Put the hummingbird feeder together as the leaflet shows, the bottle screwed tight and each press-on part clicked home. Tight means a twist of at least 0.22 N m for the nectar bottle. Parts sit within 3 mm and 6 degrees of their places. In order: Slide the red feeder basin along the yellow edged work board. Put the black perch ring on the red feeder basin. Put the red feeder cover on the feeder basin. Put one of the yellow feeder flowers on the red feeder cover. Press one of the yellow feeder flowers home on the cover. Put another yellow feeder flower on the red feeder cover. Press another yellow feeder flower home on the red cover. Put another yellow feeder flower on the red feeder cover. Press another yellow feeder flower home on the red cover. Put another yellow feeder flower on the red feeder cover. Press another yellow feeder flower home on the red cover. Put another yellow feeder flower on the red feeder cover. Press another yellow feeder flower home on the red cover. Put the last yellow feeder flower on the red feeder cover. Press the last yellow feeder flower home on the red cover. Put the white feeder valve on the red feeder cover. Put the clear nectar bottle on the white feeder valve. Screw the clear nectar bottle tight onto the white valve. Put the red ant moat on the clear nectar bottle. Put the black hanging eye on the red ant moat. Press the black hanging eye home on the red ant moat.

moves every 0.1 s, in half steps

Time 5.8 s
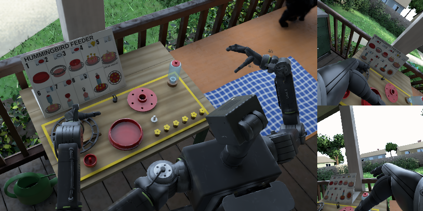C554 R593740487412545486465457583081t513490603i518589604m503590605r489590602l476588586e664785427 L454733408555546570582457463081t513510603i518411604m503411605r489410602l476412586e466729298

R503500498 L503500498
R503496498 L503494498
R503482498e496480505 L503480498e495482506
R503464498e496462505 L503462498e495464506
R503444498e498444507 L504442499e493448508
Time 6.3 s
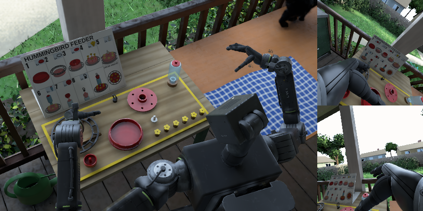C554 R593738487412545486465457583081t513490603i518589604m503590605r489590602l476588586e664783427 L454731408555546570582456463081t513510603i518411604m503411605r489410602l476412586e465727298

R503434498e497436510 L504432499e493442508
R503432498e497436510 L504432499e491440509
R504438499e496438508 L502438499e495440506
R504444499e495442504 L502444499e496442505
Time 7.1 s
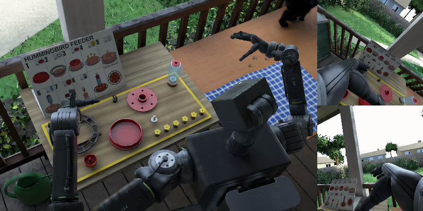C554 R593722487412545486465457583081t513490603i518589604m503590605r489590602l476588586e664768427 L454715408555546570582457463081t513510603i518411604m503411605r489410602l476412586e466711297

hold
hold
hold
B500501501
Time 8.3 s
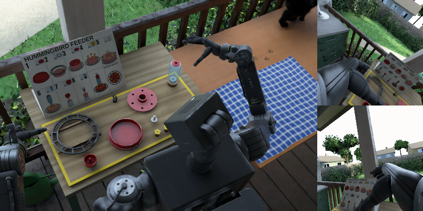C554 R540723475415545473453457577081t513490603i518589604m503590605r489590602l476588586e623767427 L415715374544546578587456477081t513510603i518411604m503411605r489410602l476412586e445710271

B498551533
B498542527
B499531520
B499517511
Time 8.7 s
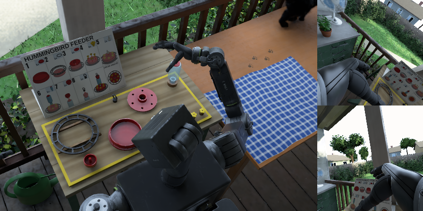C554 R516722465417545467447457573081t513490603i518589604m503590605r489590602l476588586e600767424 L398715356538545581588456483081t513510603i518411604m503411605r489410602l476412586e435710253

R509502506
hold
hold
hold
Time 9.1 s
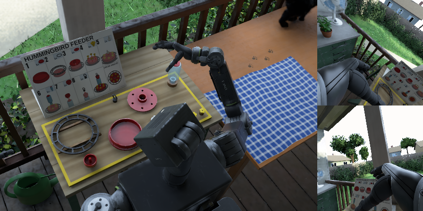C554 R517723466417545467447457574081t513490603i518589604m503590605r489590602l476588586e598767423 L399715357538546580589457483081t513510603i518411604m503411605r489410602l476412586e434710252

hold
hold
hold
hold
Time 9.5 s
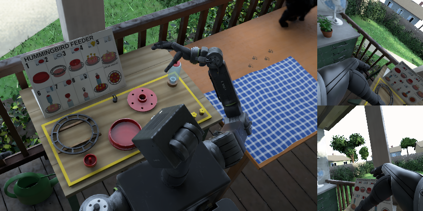C554 R516722466417545467447457573081t513490603i518589604m503590605r489590602l476588586e598767423 L398715356538546581588457483081t513510603i518411604m503411605r489410602l476412586e434710252

hold
hold
hold
hold
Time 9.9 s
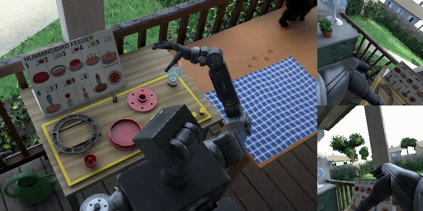C554 R516722466417545467447457573081t513490603i518589604m503590605r489590602l476588586e598767423 L398715356538546581588457483081t513510603i518411604m503411605r489410602l476412586e434710252

Lm500501500
Li498500500m500513500r500507501l500501501
Li497500500m500540488r500532497l501517506
Li496500500m501547471r501553476l505544499
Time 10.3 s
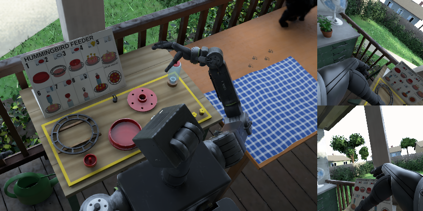C554 R516722466417545467447457573081t513490603i518589604m503590605r489590602l476588586e598767423 L398715356538546581588457483074t513510603i516411604m503437601r489430602l477421590e434710252

Li497500500m502537460r502548460l506553476
Li498500500m502516468r502525458l504537460
Lr501505474
Lr500500492l500499485
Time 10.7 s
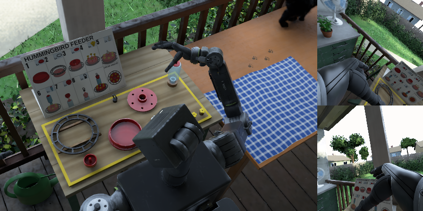C554 R516722466417545467447457573081t513490603i518589604m503590605r489590602l476588586e598767423 L398715356538546581588457483061t513510603i513411604m505463563r492466558l482468553e434710252

Lr500500497l501499496
Rm500499500
Ri498500500m500487500r500493501l500499501 Ll500500498
Ri497500500m500460488r500468497l501483506
Ri496500500m501453471r501447476l505456499 Ll500500499
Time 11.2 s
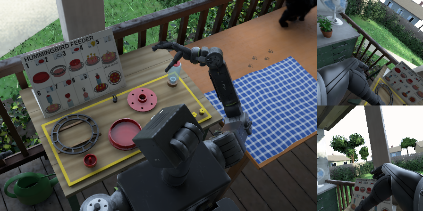C554 R516722466417545467447457573081t513490603i517589604m503582605r489586603l476587586e598767423 L398715356538546581588457483061t513511603i513411604m505463563r492467556l482467551e434710252

Ri497500500m502463460r502453458l506447476
Rm502483468r502475461l504463460
Ri499500500r500496477
Rr500500490l500501485
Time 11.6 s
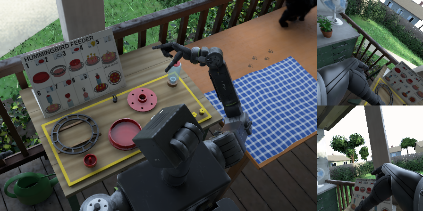C554 R516722466417545467447457573060t513489603i513589604m505537564r491534561l482532555e598767423 L398715356538546581588457483061t513511603i513411604m505463563r492467556l482467550e434710252

Rr500500495l501501495
R500498497498500501500m500500499
R493490490494496505500l500500499
R479476475482488513500l500500499e498494507
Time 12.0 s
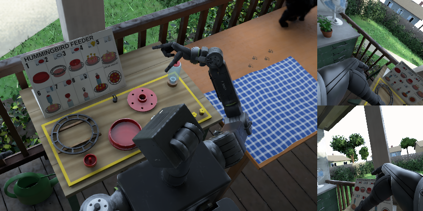C554 R516722465417544466447458574060t513489603i513589604m505536562r492534556l482533551e598767423 L399715356538546581588457483061t513511603i513411604m505463563r492467556l482467550e434710252

R465456456465478523500e497488512
R451436437445468533500e496480518
R444416420421458538500e492476523
R439400410396448541500e488470528
